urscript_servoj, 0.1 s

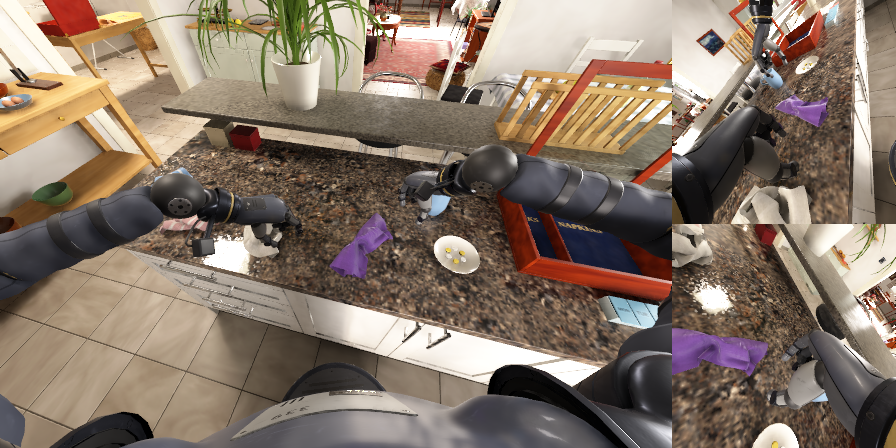R joints 74 69 -76 127 61 -64 44, 482 -230 126, 0 0 -100, 95 32 0, 35, tips 15 10 125, 15 77 126, 6 43 74, -10 40 66, -21 39 60. L joints 70 57 -76 123 89 -46 -13, 432 79 119, 5 -19 -98, -28 94 -20, 28, tips 15 -17 125, 15 -76 125, 6 -44 74, -10 -40 66, -22 -39 60. Torso joints 751. Base. Head -6 52. Camera 125 -7 546, 62 -6 -78, -10 -100 0
servoj([1.3002, 1.2016, -1.3336, 2.2105, 1.0572, -1.1246, 0.7640]) # right
rq_move(162) # right
set_thumb([0.015, 0.010, 0.125]) # right
set_index([0.015, 0.077, 0.126]) # right
set_middle([0.006, 0.043, 0.074]) # right
set_ring([-0.010, 0.040, 0.066]) # right
set_little([-0.021, 0.039, 0.060]) # right
servoj([1.2140, 0.9864, -1.3284, 2.1410, 1.5517, -0.7974, -0.2219]) # left
rq_move(180) # left
set_thumb([0.015, -0.017, 0.125]) # left
set_index([0.015, -0.076, 0.125]) # left
set_middle([0.006, -0.044, 0.074]) # left
set_ring([-0.010, -0.040, 0.066]) # left
set_little([-0.022, -0.039, 0.060]) # left
set_torso([0.751])
set_base([0.000, 0.000, 0.0000])
set_head([-0.0991, 0.9019])

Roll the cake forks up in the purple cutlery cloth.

servoj([1.2827, 1.1842, -1.3412, 2.2158, 1.0063, -1.1277, 0.8101]) # right
rq_move(197) # right
set_thumb([0.015, 0.020, 0.125]) # right
set_index([0.015, 0.066, 0.126]) # right
set_ring([-0.010, 0.040, 0.067]) # right
servoj([1.2273, 0.9356, -1.3515, 2.1973, 1.3467, -0.8158, 0.0497]) # left
rq_move(208) # left
set_thumb([0.015, -0.026, 0.125]) # left
set_index([0.015, -0.071, 0.125]) # left
set_middle([0.006, -0.044, 0.075]) # left
set_little([-0.021, -0.038, 0.060]) # left
set_base([0.000, 0.000, -0.0002])
